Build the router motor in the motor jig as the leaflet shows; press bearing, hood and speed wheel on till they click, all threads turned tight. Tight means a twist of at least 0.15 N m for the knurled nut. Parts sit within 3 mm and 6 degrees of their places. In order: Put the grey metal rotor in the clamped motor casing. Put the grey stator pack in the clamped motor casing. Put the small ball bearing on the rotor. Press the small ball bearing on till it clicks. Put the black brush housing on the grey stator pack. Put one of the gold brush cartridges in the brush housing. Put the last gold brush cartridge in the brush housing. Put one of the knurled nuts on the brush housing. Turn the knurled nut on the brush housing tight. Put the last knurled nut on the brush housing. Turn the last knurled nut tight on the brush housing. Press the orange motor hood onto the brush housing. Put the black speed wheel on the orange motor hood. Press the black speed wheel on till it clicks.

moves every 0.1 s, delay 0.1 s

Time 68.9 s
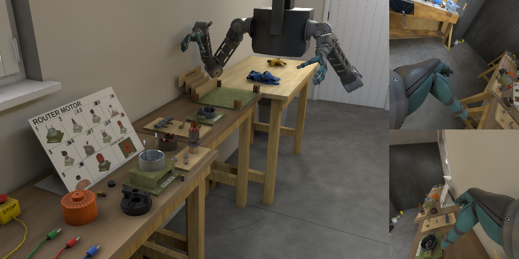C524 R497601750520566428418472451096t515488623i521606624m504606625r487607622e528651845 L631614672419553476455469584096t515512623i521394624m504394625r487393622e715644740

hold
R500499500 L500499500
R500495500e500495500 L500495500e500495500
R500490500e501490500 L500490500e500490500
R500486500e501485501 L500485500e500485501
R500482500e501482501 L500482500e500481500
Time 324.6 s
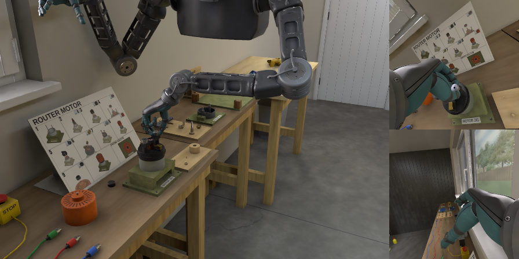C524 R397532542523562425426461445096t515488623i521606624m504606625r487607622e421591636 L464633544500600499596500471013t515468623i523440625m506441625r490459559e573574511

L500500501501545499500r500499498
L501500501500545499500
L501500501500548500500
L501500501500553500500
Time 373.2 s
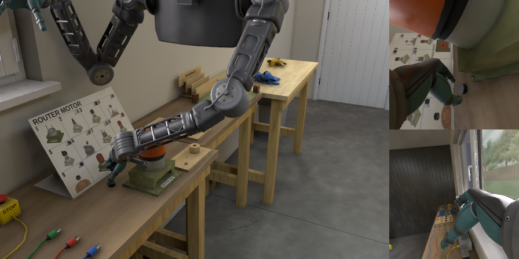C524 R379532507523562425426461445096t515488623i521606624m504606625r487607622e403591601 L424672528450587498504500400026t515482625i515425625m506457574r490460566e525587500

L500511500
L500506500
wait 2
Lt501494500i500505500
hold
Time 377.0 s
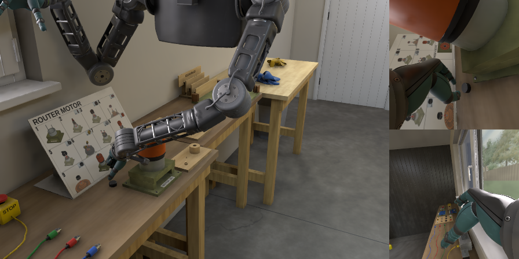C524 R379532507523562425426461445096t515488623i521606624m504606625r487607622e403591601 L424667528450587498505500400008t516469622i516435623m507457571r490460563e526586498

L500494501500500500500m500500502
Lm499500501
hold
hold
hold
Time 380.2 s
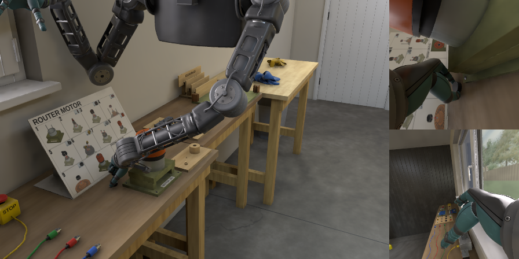C524 R379532507523562425426461445096t515488623i521606624m504606625r487607622e403591601 L425675528450586498505500400010t515470624i515435625m506457570r490460562e524588503

L501500499
L501493499m500500497r500499497
L501483499t502488497i502512497m500500497
L500473499t501492498i501507499m500500497r500499498
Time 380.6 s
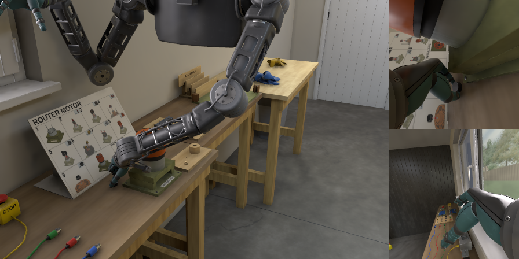C524 R379533507523562425426461445096t515488623i521606624m504606625r487607622e403591601 L425674528450587498505500400010t514471624i515435625m507457567r490459559e525588502

L500469500t501494498i501506499m500499498r500499499
L500467500e507490479
L501467500m500499500
L500467499t501494499m500500501r500500501
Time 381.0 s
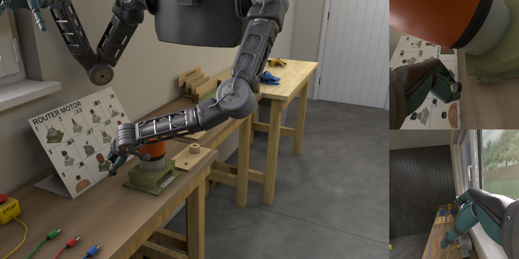C524 R379532507523562425426461445096t515488623i521606624m504606625r487607622e403591601 L425662528450587497505500400011t515471624i515434626m507456564r490458557e529585494

L500468501
L500467501
L500467500
L500467499
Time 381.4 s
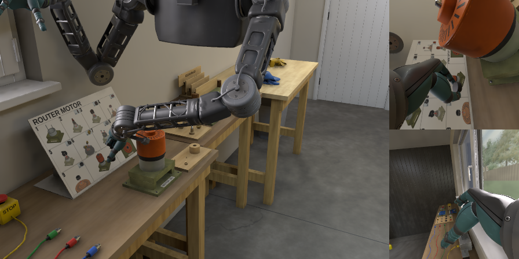C524 R379532507523562425426461445096t515488623i521606624m504606625r487607622e403591601 L425648528450587497505500400011t515472624i515434626m507456565r490458558e532581488

L501467500
L505466501500501500500e504487485
L512467502500503499500
L524469504500505499500
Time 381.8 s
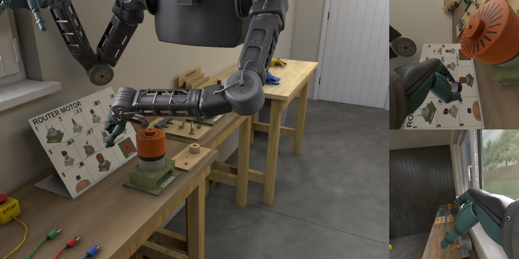C524 R379532507523562425426461445096t515488623i521606624m504606625r487607622e403591601 L426633528450587497504500400011t515472624i515434626m507456565r490458558e533576482

L535473507500507500500t501493498i501507498
L543476509500509500500
L546478509501510500500t501491498i501509498m500499500r500499499
L547480509501510500500t500490498i501510498m500499499
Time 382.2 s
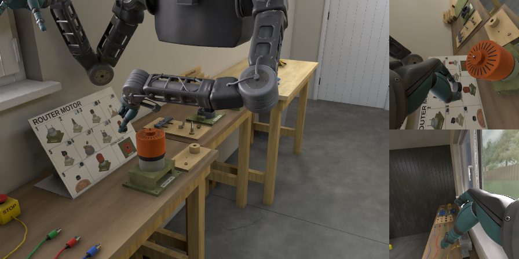C524 R379532507523562425426461445096t515488623i521606624m504606625r487607622e403591601 L440621531450587502495499400011t515472624i515435625m507456565r490458558e543572476

L545485509500510499500t501488497i502511497
L535499507500508499500t501487496i502513496m500500499r500500499
L522514504500505500500t501486496i502514496m500500499
L511518503501503500500t501488497i502511497
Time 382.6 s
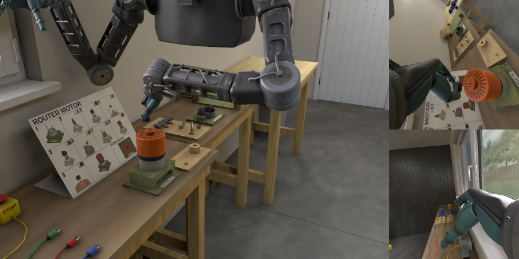C524 R379532507523562425426461445096t515488623i521606624m504606625r487607622e403591601 L458616535451587509481499402011t515471624i515435625m507455564r490457557e555569472

L503514501t500494499i501506499
L500507500t500495499i501505499m500500501
Lr500500501
hold
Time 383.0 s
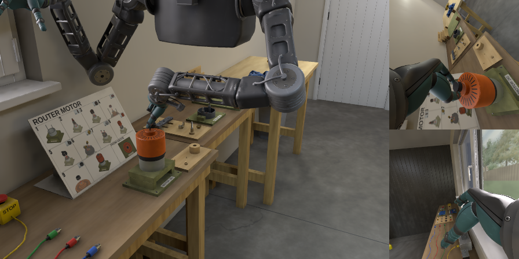C524 R379532507523562425426461445096t515488623i521606624m504606625r487607622e403591601 L461621536451587511479500402011t515471624i515435625m507455563r490457556e558571474

Lm500500501
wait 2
L498500500499499501500
L496500501498499502500
L496502502498500502500
L498503501499500502500
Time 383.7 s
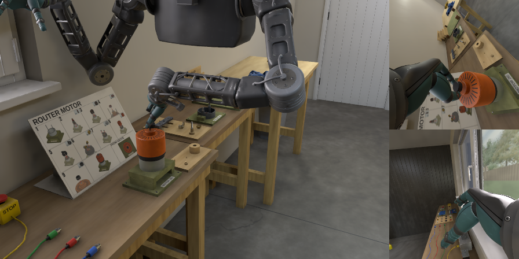C524 R379532507523562425426461445096t515488623i521606624m504606625r487607622e403591601 L460621536450586509480498402011t515471624i516435625m507455564r490457557e557571474

hold
L500501499
hold
hold
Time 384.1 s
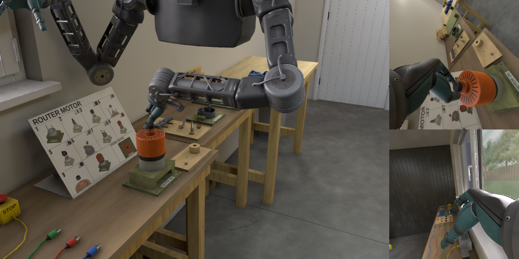C524 R379532507523562425426461445096t515488623i521606624m504606625r487607622e403591601 L459622536448585508480497402011t515471624i516435625m507455564r490457557e557572474

hold
L500502500
L500503500
L500503500
L499502500
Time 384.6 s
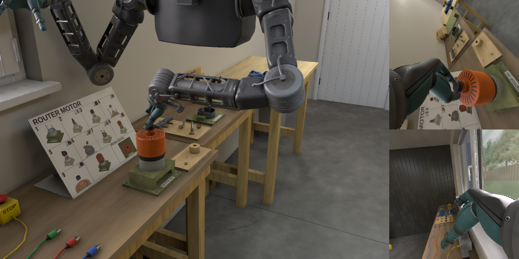C524 R379532507523562425426461445096t515488623i521606624m504606625r487607622e403591601 L459623536449585508480497402011t515471624i515435625m507455564r490457557e557572474

L500502500
hold
hold
Lt502493498i500507498
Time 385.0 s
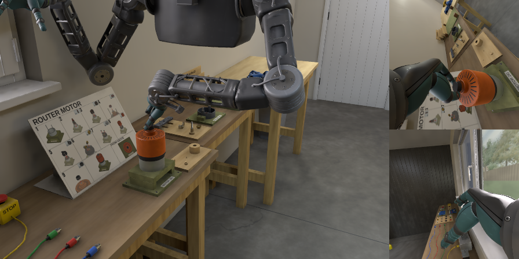C524 R379532507523562425426461445096t515488623i521606624m504606625r487607622e403591601 L459623536448585508480497402010t514470624i515435625m507455564r490457557e557572474

L500501500t503491498i501510498
L500502500t503489497i502511497m500500499r500500499
Lt502488497i502512497
L500503500t502487496i502514496
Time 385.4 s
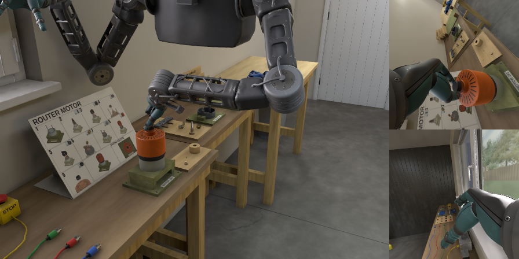C524 R379532507523562425426461445096t515488623i521606624m504606625r487607622e403591601 L459624536448585508480497402010t515470624i515435625m507455564r490457557e557572474

Lm500500499
L501503500
hold
L501502499
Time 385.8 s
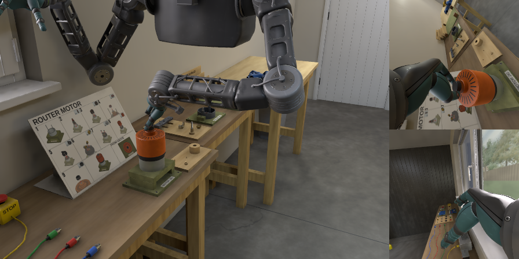C524 R379532507523562425426461445096t515488623i521606624m504606625r487607622e403591601 L459624536448585508480497402009t515469623i515435625m507455563r490457556e557572475

hold
Lt502491498i502511497
Lt501497499i501504499
Lt500501500i500499500
